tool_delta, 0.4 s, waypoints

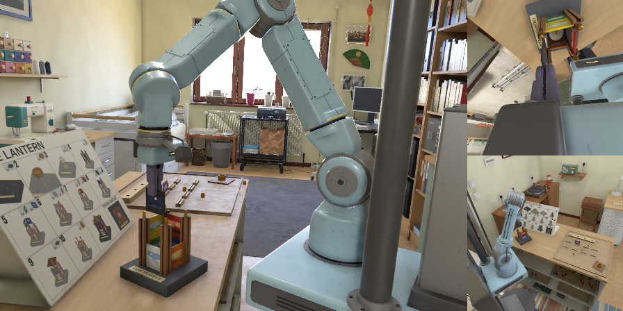R -147 216 722, 0 100 1, 54 -1 84, 2. Base. Camera 413, 1 19 98, 100 -4 0

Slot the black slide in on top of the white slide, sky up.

R501500519500500500498 B500500500
